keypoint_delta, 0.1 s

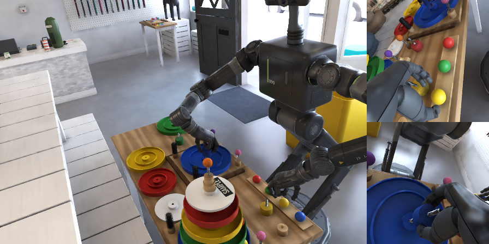R 32 756 1094, 0 100 0, 100 0 -5, 36, tips 15 20 124, 24 71 126, 6 72 125, -10 43 56, -22 42 51. L 299 783 793, 0 100 0, 90 0 -44, 47, tips 15 -16 124, 24 -77 126, 6 -78 125, -10 -40 66, -22 -39 60. Base. Camera 845, -5 48 88, 99 10 0

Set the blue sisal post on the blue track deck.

R500500501516499500486499502t501520495i499490498m500491497r500500500l500500500 L500500500504500498496500502t500500500i500499500m500500500r500500500l500500500 B500500500
